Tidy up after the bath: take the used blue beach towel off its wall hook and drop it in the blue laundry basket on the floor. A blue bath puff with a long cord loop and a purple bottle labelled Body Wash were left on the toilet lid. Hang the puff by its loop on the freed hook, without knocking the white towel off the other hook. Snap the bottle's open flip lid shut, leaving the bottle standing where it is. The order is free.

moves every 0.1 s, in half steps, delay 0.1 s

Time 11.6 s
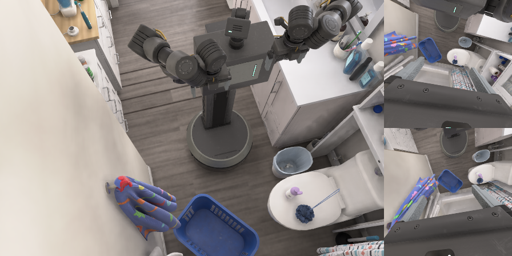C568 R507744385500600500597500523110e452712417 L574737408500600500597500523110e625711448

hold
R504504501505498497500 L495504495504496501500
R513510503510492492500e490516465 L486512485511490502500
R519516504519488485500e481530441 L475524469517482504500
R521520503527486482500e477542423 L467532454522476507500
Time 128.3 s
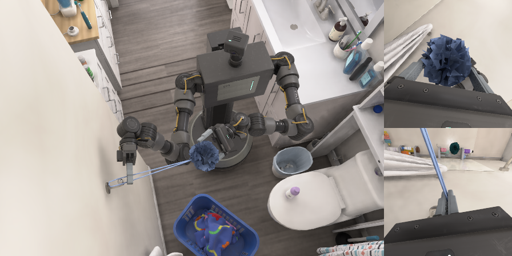C568 R434768307511499401526403503003e469831351 L501788341432476431458436564103e609828381

R492524484495520491500 L524504429490516495500
R493524481489524489500 L531502409485522495500
R490526480487524488500 L530502407483520496500
R487528484492516490500 L516504430488514496500
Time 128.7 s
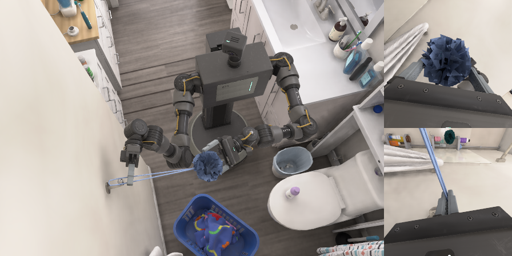C568 R434767305496491400523403508003e471838351 L506789328422473444466443575103e616830381

R483530485499506492500 L494502464493508498500
R482532488 L486502486
R482532488 L484502493
L484502493
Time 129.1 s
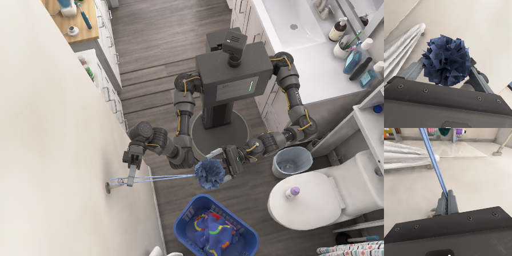C568 R434767305490486401523403512003e474842351 L507789323419471449470447579103e616831381

hold
L484502491
R485530489 L486502492
R491520493505498496500 L489500498
R497508497506498498500 L492498507504500499500
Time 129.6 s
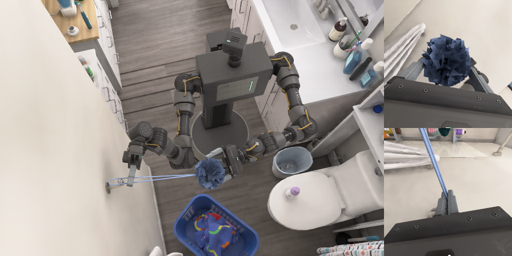C568 R434767305491486401523403512003e474842351 L507789323419471449469447579103e616831382

R500502500514498499500 L493488520513498499500
R501498502523496498500 L493478531523496498500
R499498503527496498500 L491476533527496498500
R496504501527498498500 L490480530525498499500
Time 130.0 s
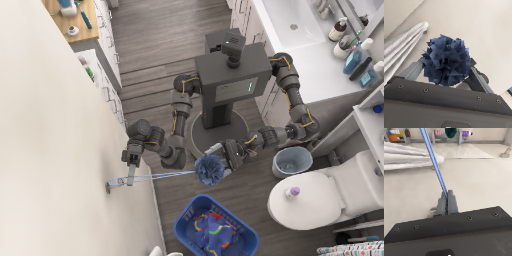C568 R434767305493497400522403502003e465840351 L507785327420478444466439572103e618827382

R496512500522500500500 L489494515520502501500
R493520498516500498500 L489502504511504502500
R490526495512500498500 L486506497505504502500
R485532495509498495500 L480504497
